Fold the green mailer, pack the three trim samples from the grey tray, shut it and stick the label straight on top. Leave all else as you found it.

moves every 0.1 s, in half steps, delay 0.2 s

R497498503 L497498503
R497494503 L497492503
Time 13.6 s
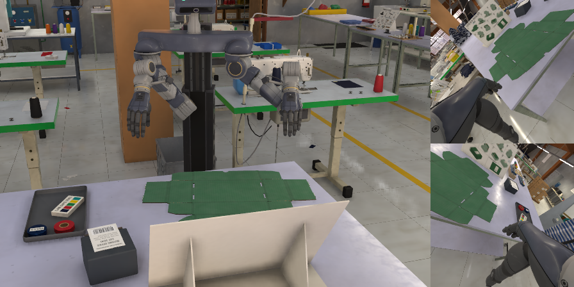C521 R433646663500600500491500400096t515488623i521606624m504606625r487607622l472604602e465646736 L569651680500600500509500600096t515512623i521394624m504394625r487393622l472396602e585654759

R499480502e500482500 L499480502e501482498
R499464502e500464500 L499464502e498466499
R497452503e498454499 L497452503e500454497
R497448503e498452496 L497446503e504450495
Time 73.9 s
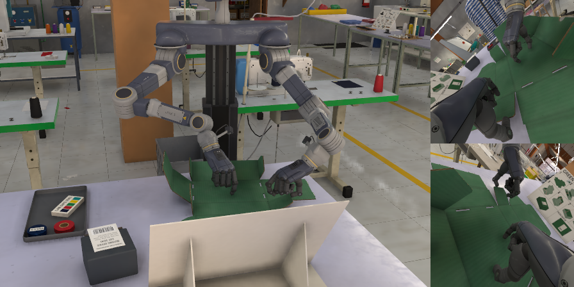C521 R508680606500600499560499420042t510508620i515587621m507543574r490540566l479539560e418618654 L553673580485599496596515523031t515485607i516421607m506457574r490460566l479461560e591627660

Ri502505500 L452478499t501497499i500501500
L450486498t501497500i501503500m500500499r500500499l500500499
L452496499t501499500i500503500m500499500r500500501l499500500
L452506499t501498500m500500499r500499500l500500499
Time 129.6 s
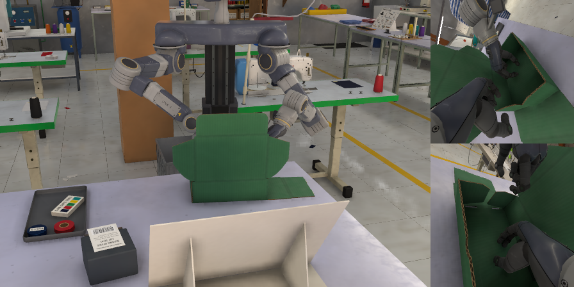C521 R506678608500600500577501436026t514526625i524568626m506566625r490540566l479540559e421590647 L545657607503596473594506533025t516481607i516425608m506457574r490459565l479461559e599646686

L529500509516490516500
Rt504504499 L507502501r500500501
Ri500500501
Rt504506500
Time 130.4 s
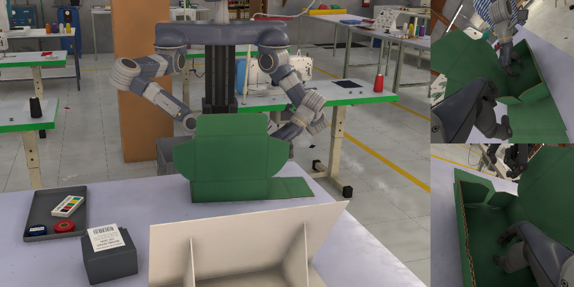C521 R507678607500600500577500436021t518530624i524566626m506566625r490540566l479540559e421590647 L552656609493599485590513542028t516484607i516423607m506457574r490460566l479461559e600647688

Rt497497500i500501500
R497506503t498499500i500499499m500499500 L522502508505500504500i500499500
R497512503i500498499 L564508517512502510500
R497518503 L587524520512506510500
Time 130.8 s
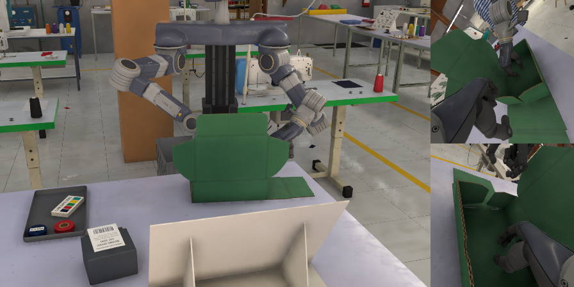C521 R507679607500600500577499436023t516528624i524566626m506566625r490540566l479540559e421590647 L554656610492599487590513542029t516484607i516423607m506457574r490460566l479461559e600647689

R499524502 L581546518508512506500
R497528500 L569566513505516504500
Rt501503500m500499500 L562578510503518500500
R494528501t501507499i500498500m500497499r500500498l500500498 L546566504501514498500
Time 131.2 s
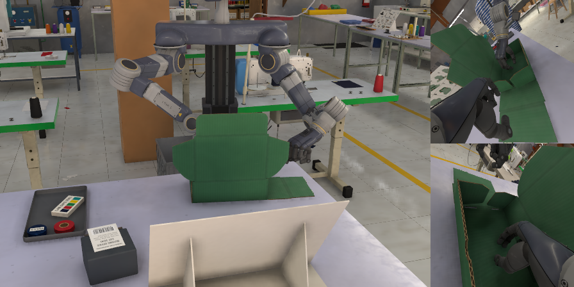C521 R507679607500600500577500436022t514528624i524565625m506565625r490540566l479540559e421591647 L571665614485599494592516536029t516484607i516422607m506457574r490460566l479461559e602648693

Rt502510498i499496499m500496498r500500497 L520532501500508500500
Rr500500497l501500497
Rr500500497
Rt501508499i500499500m500500501r500500497l501501498
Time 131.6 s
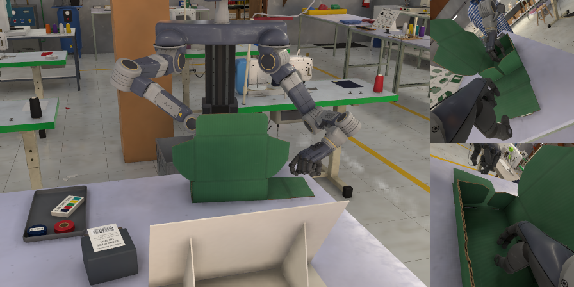C521 R507679607500600500577500436018t514529623i523562624m506561623r490540563l479540557e421591647 L577674615484599495594517530029t516484607i516422607m506457574r490460566l479461559e602648694

Rt501507499r500500497l500500498 L498516499
Rr500500497l500500498 L498542499e495508509
Rt501506499l500500498 L496550499e494510511
Rt501505500i500501501r500501498l500501498 L496536499
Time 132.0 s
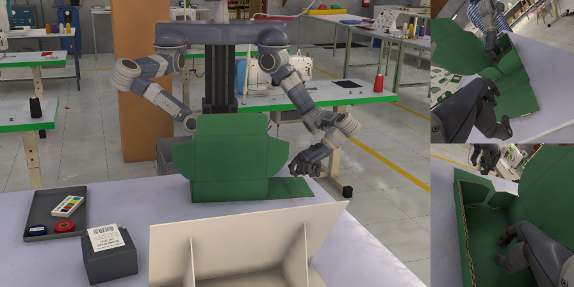C521 R507679607500600500577501436017t514530623i523561624m506561624r490540559l479540554e421591647 L576679615485599495594516530029t516484607i516422607m506457574r490460566l479461559e602649695

Rt501504500m500501500 L493520499
Rt501504500r500502500l500501500 L491508498
Rt501503500i501503500m500502500r500501502l500500502 L490502497
Rt501502500l501499503 L487502497t501501500
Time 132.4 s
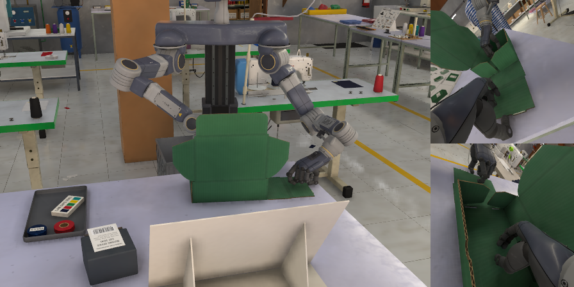C521 R507679607500600500577500436017t514529624i523560625m506562624r490541558l478541552e422591647 L575683615485599495594516530029t515484607i516422607m506457574r490460566l479461559e601650696

Ri501503501m500501501r500499503 L488498498
Rt502504500i500501500 L488492498t501499500
Rt502509499i500499500m500498499r499500500 L491486498
Rr499501498l500501498 L490480500
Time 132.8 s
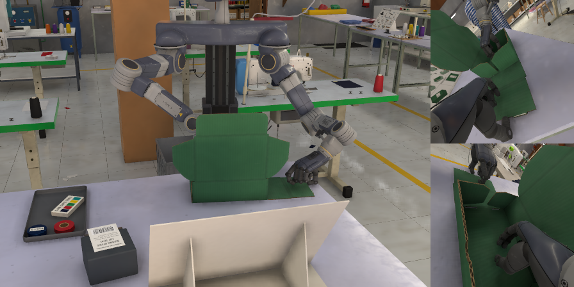C521 R507679607499600500577501436020t514528624i523562624m506563625r490541561l479540555e422591646 L574682615485599495594516530032t515486608i516422607m506457574r490460566l479461559e600650696

Rt502509499r500501497 L488476498t501497498
Rt502508499l500500498 L488474498t501496498
Rm500500501r500501498l500500499 L486474498
Rt502507499 L483472499t501496498
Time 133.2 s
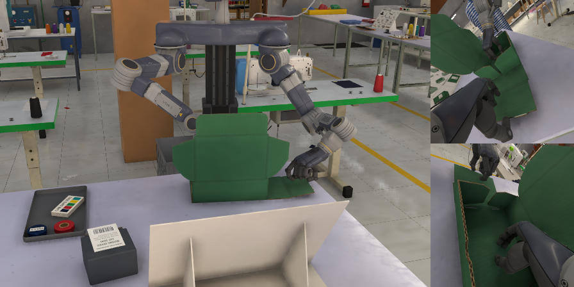C521 R507679607499600500577501436019t514528624i523562624m506561624r490542559l478541553e422591646 L574676615485599495594516530031t515486608i516422607m506457574r490460566l479461559e601649695

L480472496
Rt502506499i500500501m500501500r500500501 L477472496
Rt502505500i500501500l501500501 L476476498500500500500t501497498
Rr500499502 L477480496
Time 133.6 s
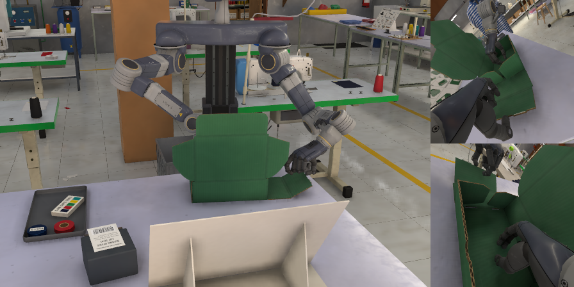C521 R507679607499600500577501436019t514528624i523562625m506562625r490542558l478541553e422591646 L571671615485599495594516530029t516484607i516422607m506457574r490460566l479461559e602648693

Rt502504500m500501500r500499502l500499502 L478482498
L478484498
Rt502504500 L498494499500500503500t500499500i500501500
Rt501506499i500499500m500499500 L534508503498500509500t499497500i500504500m500500498r500500498l500500499
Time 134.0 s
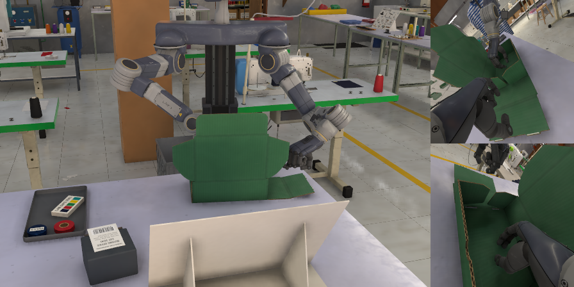C521 R507679607500600500577501436019t514529624i524563624m506563624r490541560l478540555e422591647 L567667615485599495594516530026t517481606i516422607m506457574r490460566l479461559e601648692

Rt501507499r500501499l501501499 L555530506496500515500t500497501i500505501m500499500r500501500l500500501e506504524
Rm500498500r500501498l501501498 L553554505495500519500i500505500m500500501r500500501l500500501
L536562504495500519500t501498500i501505500m500500501r500500501
Rr500500498 L519556503494500516500i500504500
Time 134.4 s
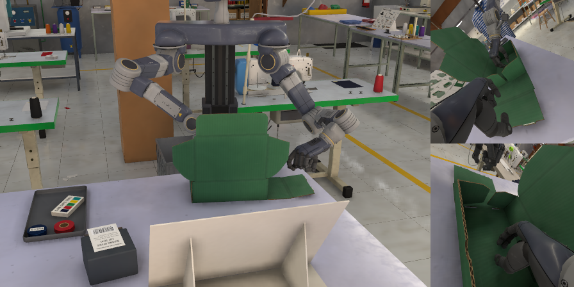C521 R507679607500600500577500436018t514529623i524563624m506562624r490542559l479541554e421591647 L576673616476597492592526529021t516478606i516427608m506456574r490460566l479461560e602649696

Rt501506499m500501500 L507540501497500510500i500503500l500500499
Rt501505500 Lt499501500i500501500
Rr500500501 L500504497t500497499i501504498m500500498r500500498l501500498
Rt501504500l500500501 L500504497500500500500t500494498i501507497m500500497r500500497l501500497
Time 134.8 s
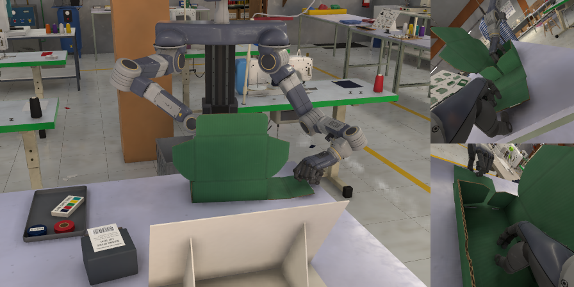C521 R507679607500600500577500436018t514529623i524562624m506562624r490542558l479541553e422591647 L578681616467594489590534528018t517477606i517431608m506456574r490460566l478461560e600651697

Ri500501500r500500502 Lt500493499i501507498m500500497r500500497
Rm500501500l500499501 L498502499t500500501i499497502m500500502r500500502l500500502
Rt501503500i500501501l500499501 L494504498500502500500t500502501m500500502r500500502l500500502
Rr500499501 L489508494500506500500t500503502i499496502m500500502
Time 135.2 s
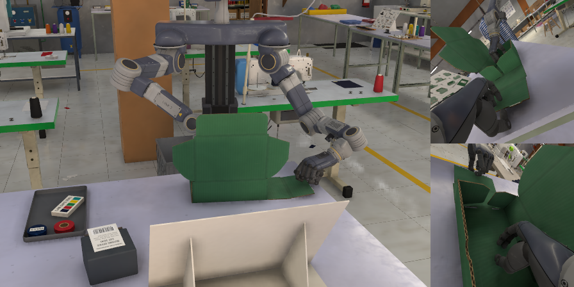C521 R507679607499600500577501436019t514529624i523563624m506563624r490542560l479540554e422591646 L578681616468594489590534528011t517472605i518435607m506457573r490460565l479461558e600651697

Rt501504500 L484508494500506503500t500501501i500501500
L478506495501504506500t500497499i501505498m500500499r500499499
Ri500501500 L477498496t501492497i502508497m500500497r500500497l500500498
Rt501503500l501500501 L481484497t501486495i502512495m500500497r500500497
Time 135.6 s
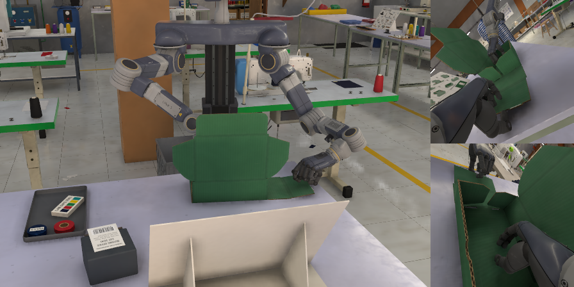C521 R507679607500600500577500436019t514529624i523562625m506563624r490541561l478540555e422591646 L576681616466594490590535525013t517474606i518435607m506457573r490460565l479461559e599651696

Ri500502500r500500501 L487474497t501488496i501510496m500500497r500500497l501500497
L491470498t501488496i501510496m500500497r500500497
Rt501503500l500500501 L494476501500502500500i501507497m500500497r500500497l501499498
Rt501505500i500500501 L497486500499508502500t502488495i502510497m500500497r500500497l500499498
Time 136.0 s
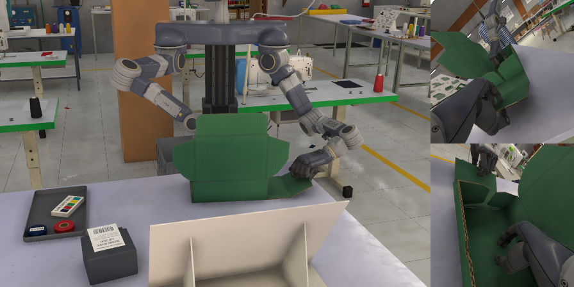C521 R507679607500600500577501436019t514529624i523562624m506563624r490541562l479540556e422591646 L572675615465593490590536525000t517464604i519444604m507457569r490460561l479461556e599651695

Rm500499500r499500499l500500499 L500492500500512503500t502488493i502511496m500500497l500500498
L502492501500512503500t502487493i502512496m500500497r500499497l500500498
Ri500501500r500501498 Lt502486491i501512494m500500497l500499498
Rt501504500m500501500r500500499 L502498501500504500500t502485491i502513494m500499498
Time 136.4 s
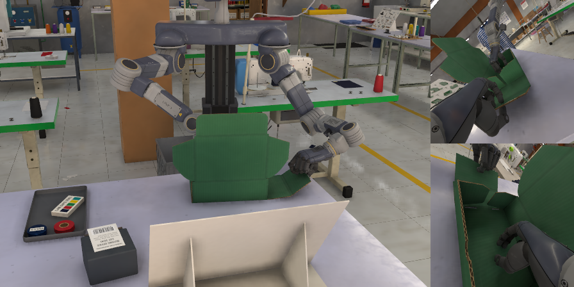C521 R507679607500600500577500436019t514528624i523561625m506562624r490541561l479540555e422591646 L572674616463593493591538518000t518463606i519445605m507457565r490460558l479460553e600649693

Rt501503500i500502500r500500501l500500501 Lt502485490r499499499l500499499
Rt501502500 L503500500
Rr500500502l501500502
Rr500500502 Lm500499499r500498499l500499499
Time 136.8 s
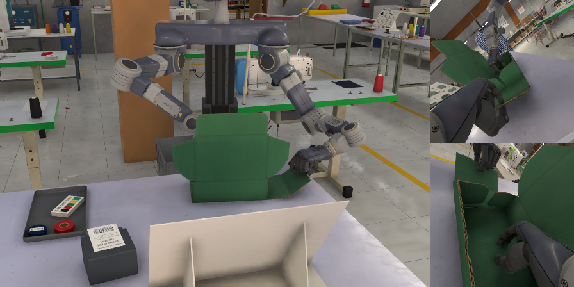C521 R507679607500600500577501436019t514529624i523562625m506563624r490541562l479540556e422591646 L572673616462592493591538516000t518463606i520445606m507456563r490458557l478459552e601648692

Rt501503500
Rt501504500i500501500 L494492501501498496500
Rr500500499l500500499 L482478500501498493500e506496502
Rm500499500r500500498 L467468499502500488500
Rt501505499i501500500l500500498 L459464497504500483500
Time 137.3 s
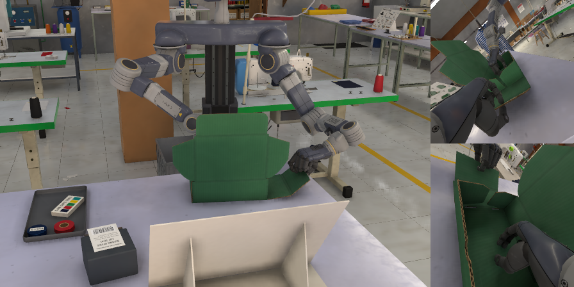C521 R507679607500600501577501436019t514529624i523563624m506563624r490541563l479540557e422590646 L570671615465593493592536517000t518462606i520446606m507455562r490457556l478458551e601648692

Rt501506499r500500498 L447466495506500477500t503484490i502513493
Rl500501499 L436466496506500474500
Rt501507499i500499500l500501499 L429468495505500475500
Rm500499500r500501498l500501499 L427472494505500478500
